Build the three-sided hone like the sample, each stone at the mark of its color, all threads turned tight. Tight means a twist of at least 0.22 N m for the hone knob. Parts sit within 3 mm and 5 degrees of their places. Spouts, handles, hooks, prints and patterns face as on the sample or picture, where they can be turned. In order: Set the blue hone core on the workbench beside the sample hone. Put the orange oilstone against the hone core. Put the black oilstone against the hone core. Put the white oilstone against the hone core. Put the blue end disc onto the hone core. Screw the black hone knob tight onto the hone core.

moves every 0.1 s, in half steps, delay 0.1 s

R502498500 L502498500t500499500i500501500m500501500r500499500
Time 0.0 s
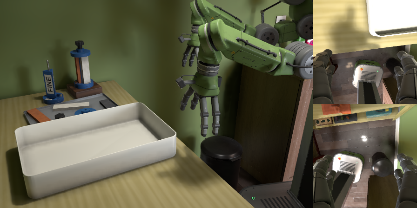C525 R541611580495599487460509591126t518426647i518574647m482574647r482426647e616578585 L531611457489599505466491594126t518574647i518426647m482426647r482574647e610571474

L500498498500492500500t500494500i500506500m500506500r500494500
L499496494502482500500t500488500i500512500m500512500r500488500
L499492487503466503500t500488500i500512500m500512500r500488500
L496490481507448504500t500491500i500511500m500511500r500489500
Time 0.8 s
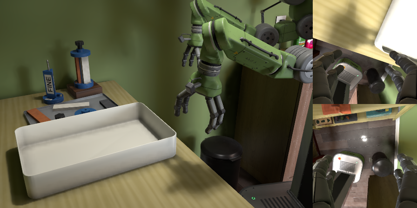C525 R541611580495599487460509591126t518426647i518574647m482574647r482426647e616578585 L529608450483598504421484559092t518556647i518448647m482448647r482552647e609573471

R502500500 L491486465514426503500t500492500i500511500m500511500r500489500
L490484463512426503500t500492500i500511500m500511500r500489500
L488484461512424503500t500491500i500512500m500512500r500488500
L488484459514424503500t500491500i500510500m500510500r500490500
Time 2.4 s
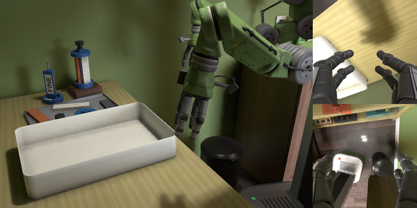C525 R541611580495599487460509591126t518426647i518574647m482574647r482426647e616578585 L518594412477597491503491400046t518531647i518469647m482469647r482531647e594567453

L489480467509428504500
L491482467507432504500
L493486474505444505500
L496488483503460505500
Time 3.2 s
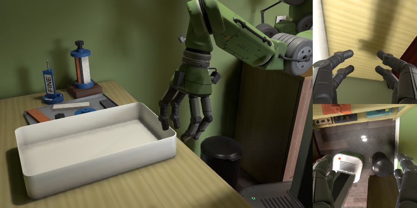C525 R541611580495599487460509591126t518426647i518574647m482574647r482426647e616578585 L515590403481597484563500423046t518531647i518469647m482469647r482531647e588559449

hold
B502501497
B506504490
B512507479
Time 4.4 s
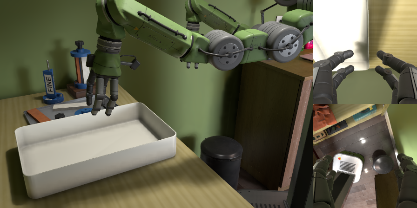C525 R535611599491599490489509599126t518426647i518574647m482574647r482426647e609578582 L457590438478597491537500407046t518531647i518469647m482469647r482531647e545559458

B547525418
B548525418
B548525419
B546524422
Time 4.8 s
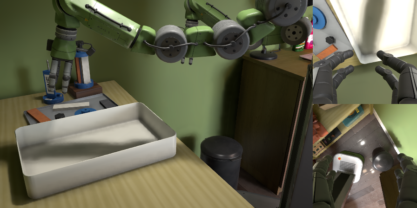C525 R535611615489599492513509599126t518426647i518574647m482574647r482426647e603578581 L421590478476597496514500401046t518531647i518469647m482469647r482531647e511559476

B543523425
B540521430
B536520436
B532518444
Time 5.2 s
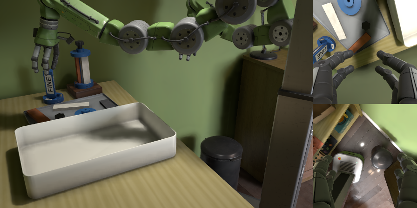C525 R538611629488599495534509593126t518426647i518574647m482574647r482426647e597578581 L396590520476597502493500400046t518531647i518469647m482469647r482531647e484559499

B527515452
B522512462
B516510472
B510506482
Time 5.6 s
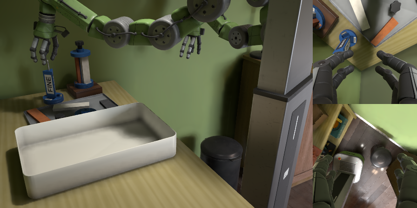C525 R541611638487599496546509588126t518426647i518574647m482574647r482426647e593578582 L387590548476597505480500402046t518531647i518469647m482469647r482531647e470559517

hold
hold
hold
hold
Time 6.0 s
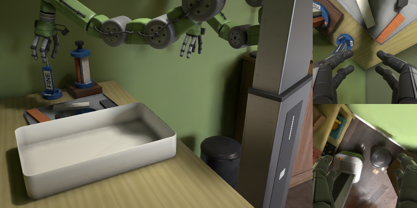C525 R542611639487599497548509587126t518426647i518574647m482574647r482426647e592578582 L386590552476597505477500403046t518531647i518469647m482469647r482531647e467559522

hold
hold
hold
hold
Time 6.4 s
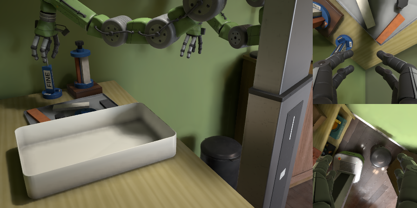C525 R542611639487599496548509587126t518426647i518574647m482574647r482426647e592578583 L386590552477597505478500403046t518531647i518469647m482469647r482531647e467559522

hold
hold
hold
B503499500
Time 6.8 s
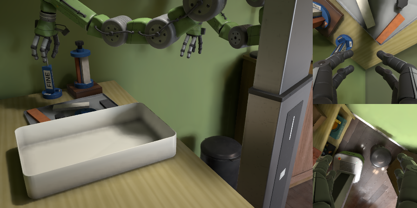C525 R542611639487599497548509587126t518426647i518574647m482574647r482426647e592578582 L386590552476597505477500403046t518531647i518469647m482469647r482531647e467559522

B513495500
B525491500
B532488500
B531489500
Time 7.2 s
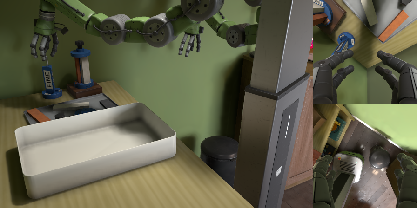C525 R539610644487599497548509587126t518426647i518574647m482574647r482426647e589578587 L383589557476597506478500403046t518531647i518469647m482469647r482531647e464559526

B522492500
hold
hold
hold
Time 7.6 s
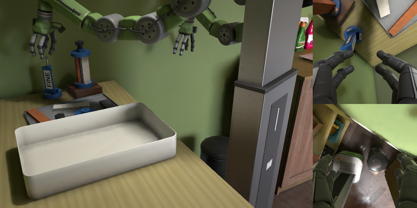C525 R534612654487599496548510587126t518426647i518574647m482574647r482426647e585578596 L378591568477597504477499403046t518531647i518469647m482469647r482531647e460559535

hold
hold
hold
hold
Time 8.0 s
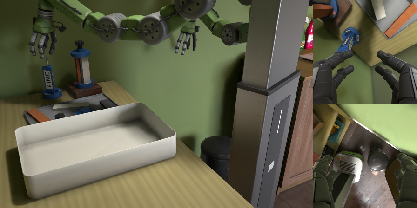C525 R535611651487599497548509587126t518426647i518574647m482574647r482426647e585578595 L379590564476597505478500403046t518531647i518469647m482469647r482531647e460559534

hold
hold
hold
L506502511t500498500i500501500m500501500r500499500
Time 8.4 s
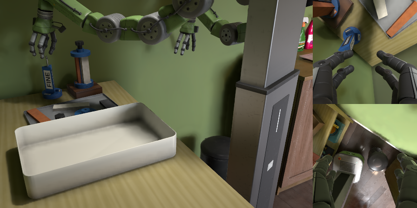C525 R535611652487599497548509587126t518426647i518574647m482574647r482426647e585578596 L379590566476597505477500403046t518531647i518469647m482469647r482531647e460559535

L503512533500502500500t500497499i500504499m500504499r500496499
L504520556500506502500t500492498i500511498m500511498r500489498
L506526565501506504500t500497499i500504499m500504499r500496499
L503538554502504502500t500491498i500512497m500512497r500488497
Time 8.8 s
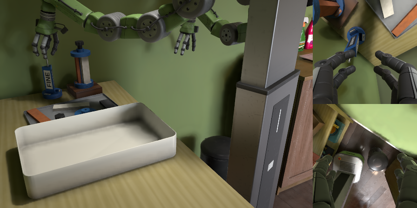C525 R535611652487599496548509587126t518426647i518574647m482574647r482426647e585578596 L379593574476597506475500403035t518526646i518475646m482475646r482525646e460558538

L497548534502504502500t500500501i500501501m500501501r500499501
L492552517t500493499i500511498m500511498r500489498
L490554506t500504502i500494502m500494502r500506502
L489548502
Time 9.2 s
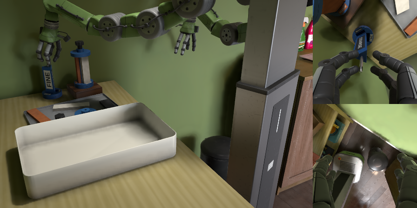C525 R535611652487599497548509587126t518426647i518574647m482574647r482426647e585578596 L378604581475597507473500404023t518521645i518482645m482482645r482518645e461559542

L491542502
L493534503
L496528499
L498514498
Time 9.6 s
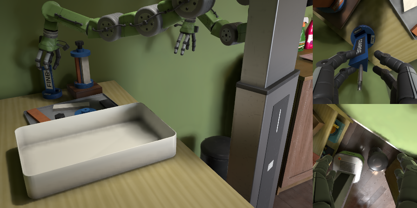C525 R535611652487599496548509587126t518426647i518574647m482574647r482426647e585578596 L375613581475597507473500404035t518526647i518474646m482474646r482526646e460559542

hold
hold
L504498499t500497500i500502500m500502500r500498500
Lt500491500i500508500m500508500r500492500
Lt500488500i500512500m500512500r500489500
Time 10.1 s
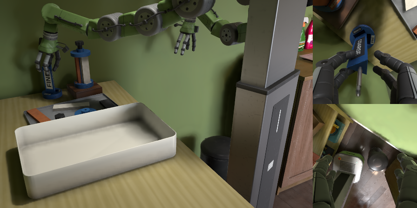C525 R535611652487599496548509587126t518426647i518574647m482574647r482426647e585578596 L375614581475596507473500404035t518525647i518474646m482474646r482526646e460559542

Lt500494500i500511500m500511500r500489500
Lt500495500i500505500m500505500r500495500
Lt500498499i500501499m500501499r500499499
Lt500493497i500507497m500507497r500494497
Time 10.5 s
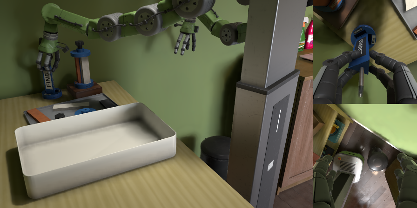C525 R535611652487599496548509587126t518426647i518574647m482574647r482426647e585578596 L375614581475596507473500404015t518516647i518485647m482484647r482515647e460559542

Lt500488495i500516493m500516493r500485493
Lt500484493i500523489m500524489r500478490
Lt500482492i500525487m500526487r500475488
Lt500483492m500524488r500476488
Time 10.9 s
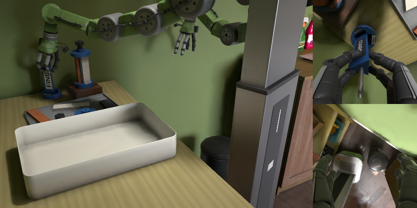C525 R535611652487599496548509587126t518426647i518574647m482574647r482426647e585578596 L375614581475597507473500404009t518512646i518486645m482487646r482514645e460559542

Lt500485492i500523489m500522489r500478489
Lt500487493i500521490m500521490r500480491
Lt500488494i500520491m500519491r500482492
Li500519491
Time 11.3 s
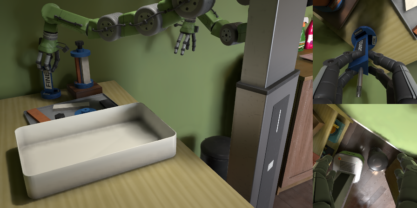C525 R535611652487599496548509587126t518426647i518574647m482574647r482426647e585578596 L375614581475597507473500404008t518511645i518487645m482487645r482513645e460559542

L506498499
hold
hold
hold
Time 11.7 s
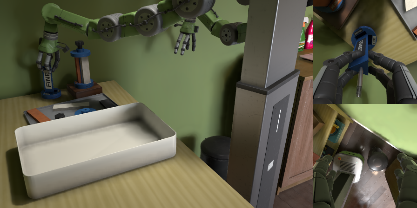C525 R535611652487599496548509587126t518426647i518574647m482574647r482426647e585578596 L375614581475597507473500404008t518511645i518487645m482487645r482513645e460560542

L504482499t500485493i500524488m500524488r500478489
L504466499t500482491i500527485m500527485r500474486
L503446497i500528485m500528485r500473486
L508438493t500482490m500529484
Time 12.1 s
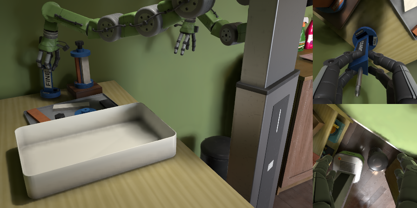C525 R535611652487599496548509587126t518426647i518574647m482574647r482426647e585578596 L375611581475597507473500404007t518511645i518488645m482487645r482512644e460559542

L518442481500504500500m500528485r500474487
L530452468498508498500
L542460450498512498500
L554464438498514500500
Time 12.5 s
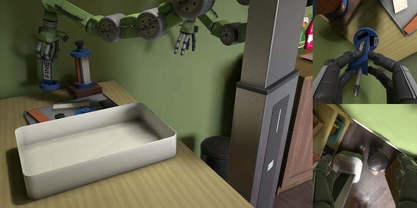C525 R535611652487599496548509587126t518426647i518574647m482574647r482426647e585578596 L378600578475597508470500405007t518511645i518488645m482487645r482512644e461561540

L569468437498516500500
L576468443497516497500
L583470455497512497500
L589472468497510497500
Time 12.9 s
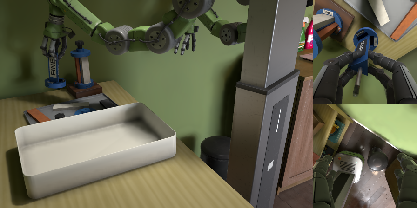C525 R535611652487599496548509587126t518426647i518574647m482574647r482426647e585578596 L391594566476597509460499408007t518511645i518488645m482487645r482512644e468570533

L594478481497508497500
L596480492498508498500
L597488507498506498500
L597494517498506498500
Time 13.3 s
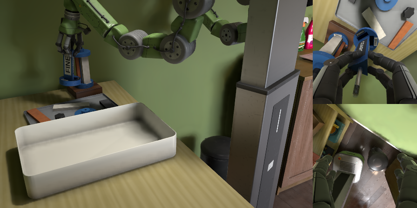C525 R535611652487599496548509587126t518426647i518574647m482574647r482426647e585578596 L410589561477597510454498411007t518511645i518488645m482487646r482512644e482573528

L594502531498508498500
L587510541500508500500
L579518552500508500500
L574522557500508498500
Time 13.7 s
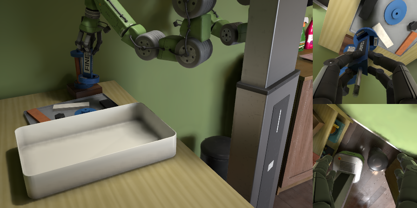C525 R535611652487599496548509587126t518426647i518574647m482574647r482426647e585578596 L429589568477597511450498413007t518511645i518488645m482487646r482512644e496574527

L571524560502510498500
L567528560502510498500
L560532554502508498500
L549538546502506500500
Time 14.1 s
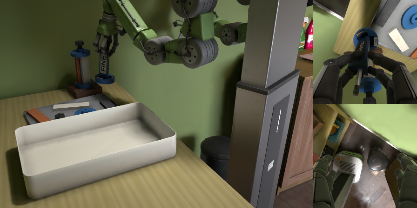C525 R535611652487599496548509587126t518426647i518574647m482574647r482426647e585578596 L444595580478597513445499417007t518511645i518488645m482487646r482512644e504579530

L529538525502504500500
L511534506
L502518498
hold
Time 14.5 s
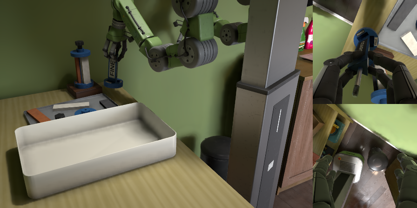C525 R535611652487599496548510587126t518426647i518574647m482574647r482426647e585578596 L450603587479597514442499418007t518511645i518488645m482487646r482512644e507587531

Lt500482491m500529484r500475487
hold
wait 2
L500498498
L498498498
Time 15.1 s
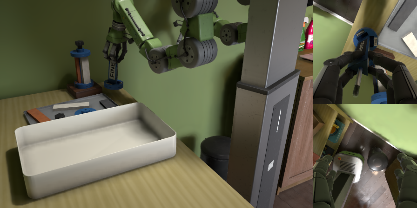C525 R535611652487599496548510587126t518426647i518574647m482574647r482426647e585578596 L450604587479597515442500418007t518511645i518488645m482487645r482512644e507588531

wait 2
L502496498
hold
L500500498502502498500
L497506495503504495500
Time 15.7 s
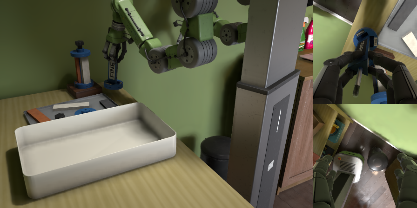C525 R535611652487599496548510587126t518426647i518574647m482574647r482426647e585578596 L450604587479597515442500419007t518511645i518488645m482487645r482512644e507588531

L495514495504508489500
L493522492505510485500e487498493
L493524494504508489500e491500492
L497524495503504495500e499506494
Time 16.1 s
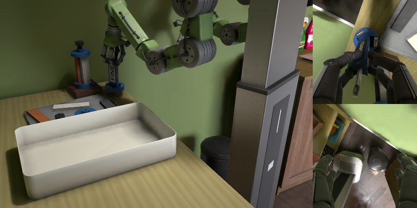C525 R535611652487599496548510587126t518426647i518574647m482574647r482426647e585578596 L449608586488597519438507422007t518511645i518488645m482487645r482512644e505588530

L500524498e503512497
L502518498e505510497
L502508498
L502502498
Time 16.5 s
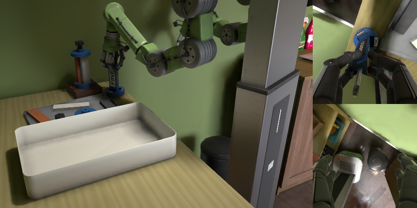C525 R535611652487599496548509587126t518426647i518574647m482574647r482426647e585578596 L448613586490598520437509423007t518511645i518488645m482487645r482512644e505590529

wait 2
Lm500529483r500475488
L502498498t500491496i500514494m500516493r500487495
L502500498t500499500i500501500m500501500r500499500
Lt500501500i500499500m500499500r500501500
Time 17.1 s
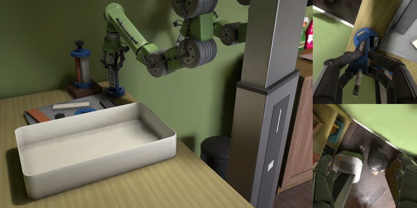C525 R535611652487599496548510587126t518426647i518574647m482574647r482426647e585578596 L448614586490597520437509423007t518511645i518488645m482487646r482512644e505590529

Lt500502500i500498500m500499500r500501500
Lt500502499i500498499m500499499r500502499
Lt500502500i500497500m500499500r500503500
Lt500509500i500490500m500492499r500510501
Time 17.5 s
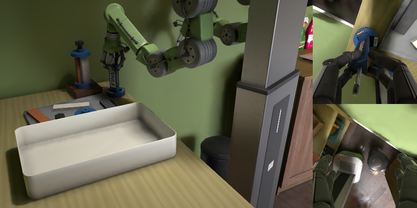C525 R535611652487599496548510587126t518426647i518574647m482574647r482426647e585578596 L449614586490597520437509423012t518514646i518486646m482483646r482514644e505590529

Lt500514501i500484501m500485500r500514502
Li500484501m500484500
Li500492501m500492501
Lt500503500i500498500m500499500r500503501
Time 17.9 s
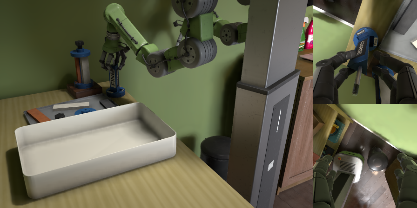C525 R535611652487599496548510587126t518426647i518574647m482574647r482426647e585578596 L449614586490597520437509423037t518526646i518472646m482472646r482525646e505590529

L501490496t500503500i500499500m500501500r500504501
L499476494t500503500
L500454492i500499500r500502500
L500432490
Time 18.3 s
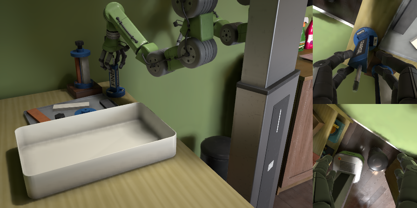C525 R535611652487599496548510587126t518426647i518574647m482574647r482426647e585578596 L448612586490597520437509423044t518530646i518469646m482470646r482530647e505589529

L497418485
L494414482500500502500
L482428468498500508500
L462454447499500516500e502474480
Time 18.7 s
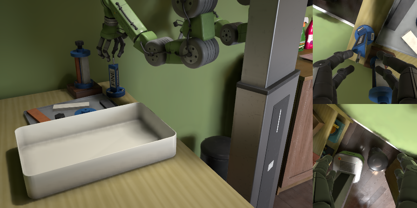C525 R535611652487599496548510587126t518426647i518574647m482574647r482426647e585578596 L448596583489597520437509423046t518531646i518469646m482470646r482531647e503578529

L444484427499502522500e503504466
L432506416501502525500
L429520411501502525500
L427528411501502523500
